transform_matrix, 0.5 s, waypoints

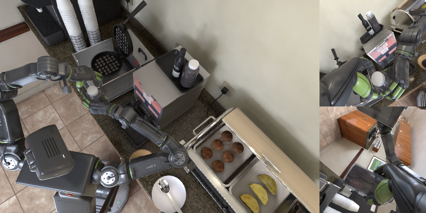R 368 -61 401, 80 54 -25, -56 83 0, 56, tips 16 6 125, 21 78 125, 4 77 125, -12 77 122, -28 86 110. L 368 -66 494, -2 -2 -100, -67 74 0, 67, tips 15 -5 124, 24 -87 125, 6 -88 125, -10 -41 65, -22 -39 59. Camera -59 -375 1285, 45 -1 -90, 15 -98 9
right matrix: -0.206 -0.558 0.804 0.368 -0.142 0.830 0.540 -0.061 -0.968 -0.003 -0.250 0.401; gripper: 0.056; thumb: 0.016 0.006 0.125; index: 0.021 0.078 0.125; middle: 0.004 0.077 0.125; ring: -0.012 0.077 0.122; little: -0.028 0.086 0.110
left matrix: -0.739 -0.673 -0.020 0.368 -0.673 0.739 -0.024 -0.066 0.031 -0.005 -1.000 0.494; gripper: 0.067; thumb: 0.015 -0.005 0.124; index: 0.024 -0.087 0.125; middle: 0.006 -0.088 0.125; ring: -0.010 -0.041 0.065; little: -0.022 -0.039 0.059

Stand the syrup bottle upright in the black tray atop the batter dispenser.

right matrix: -0.223 -0.443 0.868 0.388 -0.110 0.897 0.429 -0.083 -0.969 0.000 -0.249 0.419; gripper: 0.041; thumb: 0.013 0.046 0.117; index: 0.020 0.054 0.119; middle: 0.004 0.063 0.122; ring: -0.012 0.071 0.121
left matrix: -0.740 -0.673 -0.018 0.348 -0.672 0.740 -0.023 0.011 0.029 -0.005 -1.000 0.521; gripper: 0.066; thumb: 0.016 -0.006 0.124; index: 0.025 -0.088 0.125; ring: -0.010 -0.040 0.066; little: -0.021 -0.039 0.059
